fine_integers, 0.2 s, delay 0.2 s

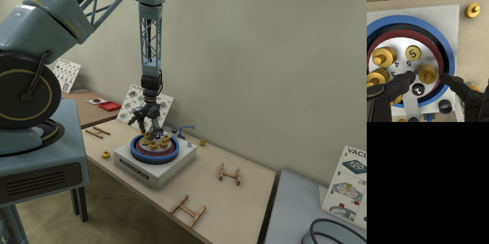R 489 337 164, 0 3 -100, -31 95 3, 49, tips 0 -37 176, 30 122 159, 0 35 178, -30 121 160. Base. Camera 162 -456 630, 52 75 -41, 85 -51 13
48917,33745,16403,-4878,31017,409,4914,0,-3731,17561,3034,12244,15911,0,3513,17775,-3034,12104,15955,0,0,0

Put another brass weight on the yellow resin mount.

47877,34342,20339,-7155,30870,324,5118,0,-3762,17557,3034,12436,15774,0,3527,17775,-3034,12404,15655,-1,3,-1
